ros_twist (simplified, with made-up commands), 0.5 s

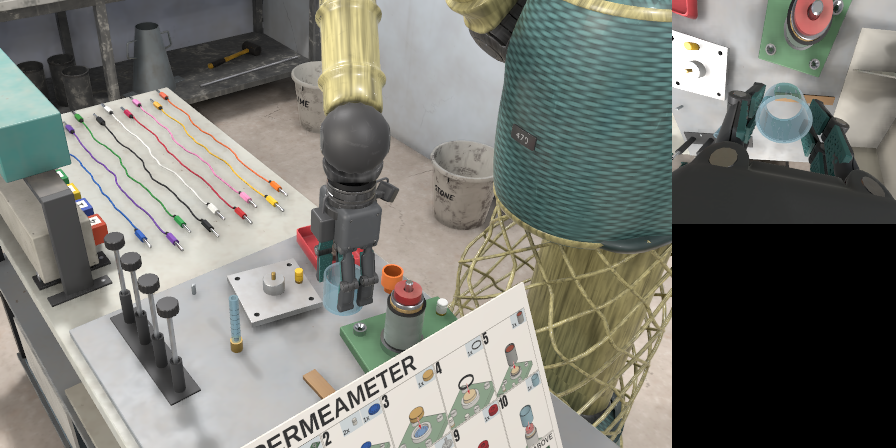R 656 149 202, 1 0 -100, 6 100 0, 57. Base. Camera 1047 772 840, -41 -69 -59, -87 49 4

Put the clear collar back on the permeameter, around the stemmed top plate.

twist: {linear: {x: -0.187, y: 0.015, z: 0.039}, angular: {x: 0.00, y: 0.00, z: 0.00}}
gripper: {position: 0.055}
cmd_vel: {linear: {x: 0.000, y: 0.000}, angular: {z: 0.000}}
